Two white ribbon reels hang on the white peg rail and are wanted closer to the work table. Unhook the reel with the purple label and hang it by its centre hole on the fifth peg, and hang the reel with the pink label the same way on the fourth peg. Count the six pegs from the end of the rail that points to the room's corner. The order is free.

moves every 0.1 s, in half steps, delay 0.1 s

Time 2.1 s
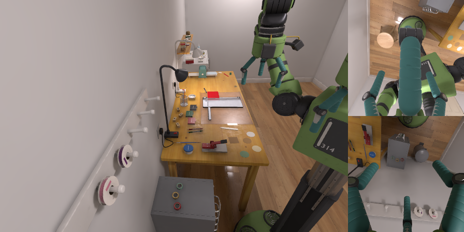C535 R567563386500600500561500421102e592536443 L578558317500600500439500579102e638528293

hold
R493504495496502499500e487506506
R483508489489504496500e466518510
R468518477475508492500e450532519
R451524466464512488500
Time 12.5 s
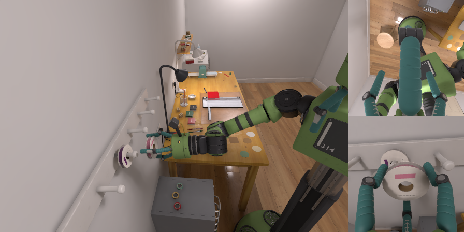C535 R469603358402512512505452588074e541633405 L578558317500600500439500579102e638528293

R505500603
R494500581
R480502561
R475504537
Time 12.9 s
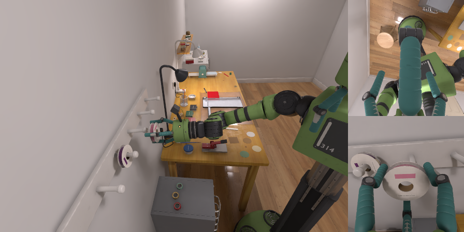C535 R469603376401512512506453588074e546632424 L578558318500600500439500579102e638529293

R475504520
R483502506
hold
hold
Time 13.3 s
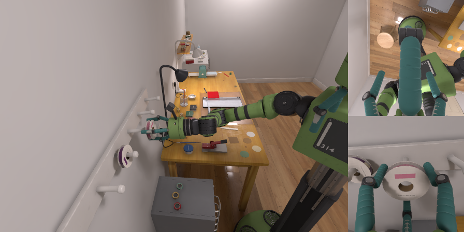C535 R465603380402512513506453588074e547630429 L578558318500600500439500579102e638529293

hold
hold
hold
R494500500
R487500501
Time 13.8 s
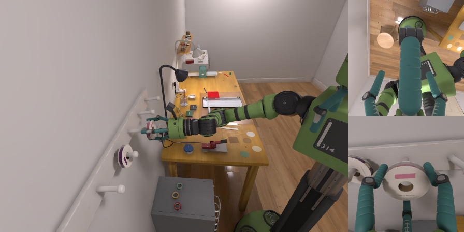C535 R465603380402512513506453588074e547630429 L578558318499600500439500579102e638529294

R480500503
R477502504
R474504505
R473504504
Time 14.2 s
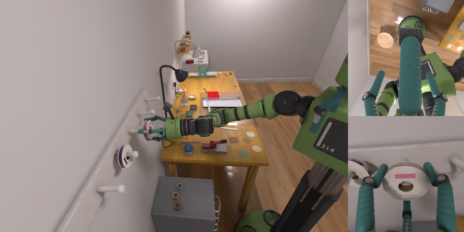C535 R462603380402512513506453588074e546629428 L578558318500600500439500579102e638529294

R473502504
R473502504
R473502504
R471504504502500501500
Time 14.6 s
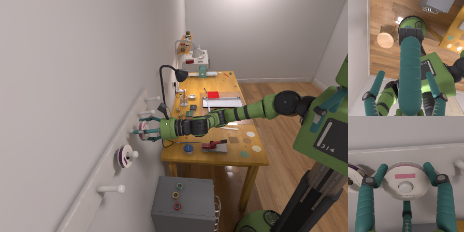C535 R457604381402512513506453588074e545629427 L578558317499600500439500579102e638529294

R473506502
R475508503
R480508503
R484508502
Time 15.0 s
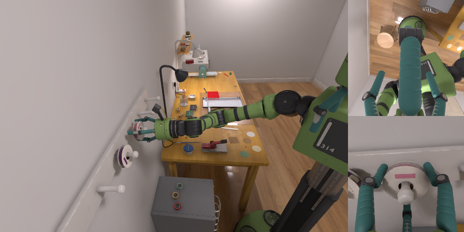C535 R452605381402511513506452587074e545629426 L578558318499600500439500579102e638529294

R491506501
hold
hold
hold
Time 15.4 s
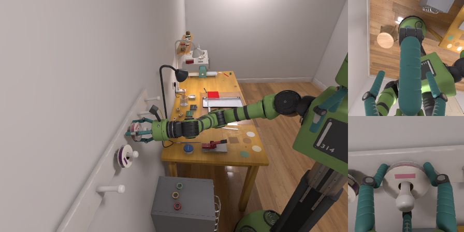C535 R450606382402511513506452587074e544629425 L578558318500600500439500579102e638529293

R503500499500500500528
hold
R500500500
hold
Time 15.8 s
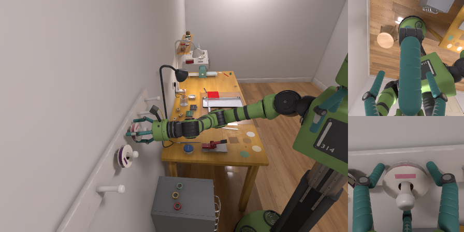C535 R450606382402511513506452587094e544629425 L578558317500600500439500579102e638529293

hold
hold
R503500499
R509498499
R518498498
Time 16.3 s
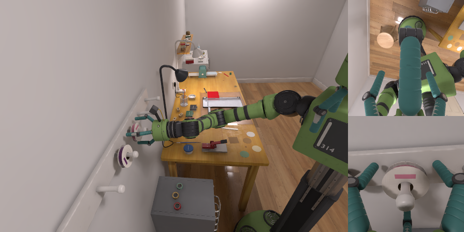C535 R450606382402511513506452587102e544629425 L578558318500600500439500579102e638529293

R536496497
R552494493e512510509
R568492486
R571490478
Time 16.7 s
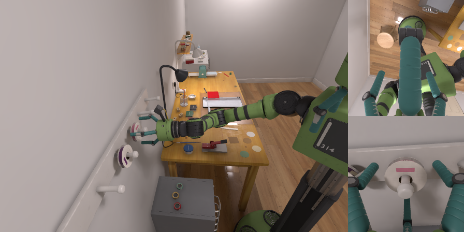C535 R456605381401511513506452587102e546629427 L578558318500600500439500579102e638529293

R557492458
R535496438
R509500416
R493500403
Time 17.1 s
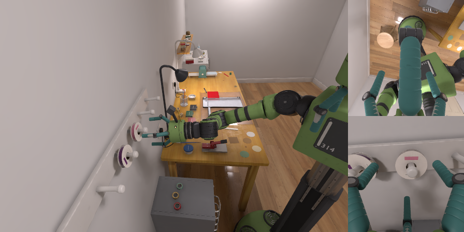C535 R466604375401511513506452588102e546632424 L578558318499600500439500579102e638528293

R486500398
R484500404
R476500420
R463502440499500502500
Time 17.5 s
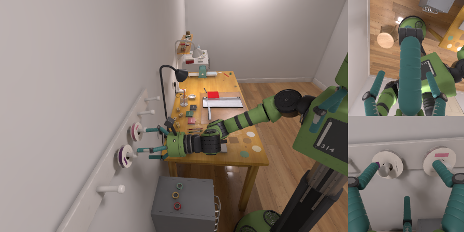C535 R464604355402512514506452587102e541633403 L578558317500600500439500579102e638528293

R449506467
R444508489
R452508503
R467504507
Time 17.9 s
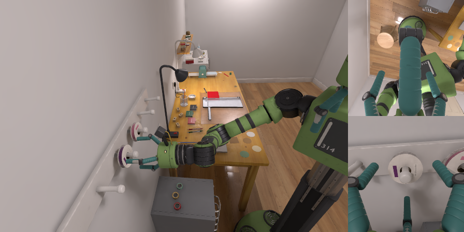C535 R457605349402511514507452587102e539631397 L578558317499600500439500579102e638528293

R483502504
hold
hold
hold
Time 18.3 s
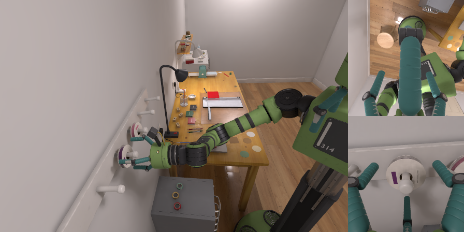C535 R452605350402511514507452588102e539630397 L578558318499600500439500579102e638528293

hold
R492502503
R486502503
R476502506
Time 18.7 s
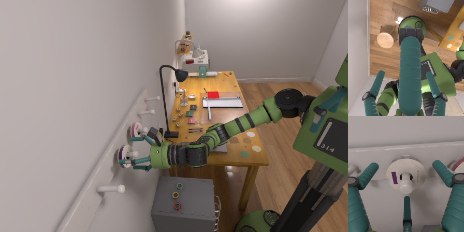C535 R452606350402511514507452588102e539630397 L578558317500600500439500579102e638528293

R473504504
R475504503
R480504503
hold
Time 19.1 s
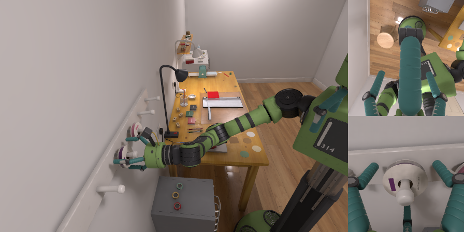C535 R447606351402511514507452588102e538629397 L578558318500600500439500579102e638528293

R496500500
hold
R500500500500500500471
hold
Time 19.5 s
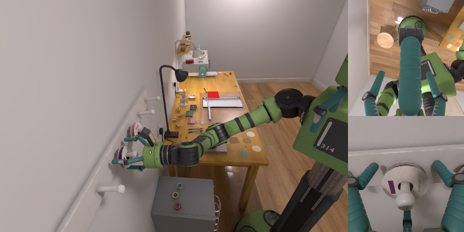C535 R446606351402511514507452588102e538629396 L578558318500600500439500579102e638528293

hold
hold
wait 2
R504496500
R509492499
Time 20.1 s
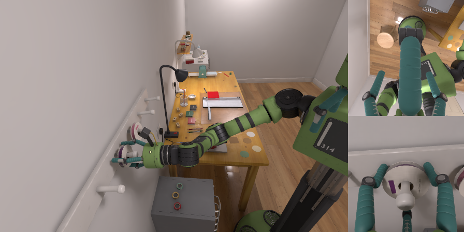C535 R446606351402511513507452588074e538629396 L578558317500600500439500579102e638528293

R516488498
R520488497
R525492497
R526496495
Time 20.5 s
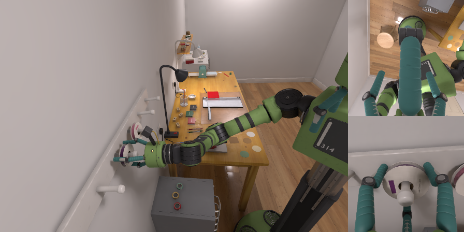C535 R449605350402511513507452588074e538629397 L578558318500600500439500579102e638528293

R526496495
R526498495
R525498497e507512498
R527496498
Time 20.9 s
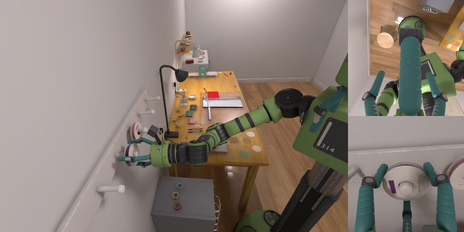C535 R453604350402511513507452588074e538630397 L578558318500600500439500579102e638528293

R529496496
R536494497
R545496494
R555494496
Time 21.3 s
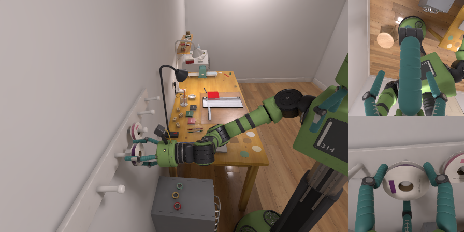C535 R459603349402511513507452588074e540632397 L578558318500600500439500579102e638528293

R556494511
R549494534
R532498566
R517500588
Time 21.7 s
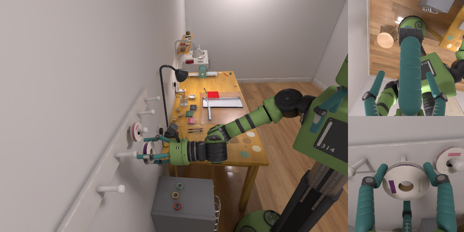C535 R468602350401511513507452588074e541633400 L578558317500600500439500579102e638528293

R508500611
R508500623
R510500628e539480631
R512500629e549472633
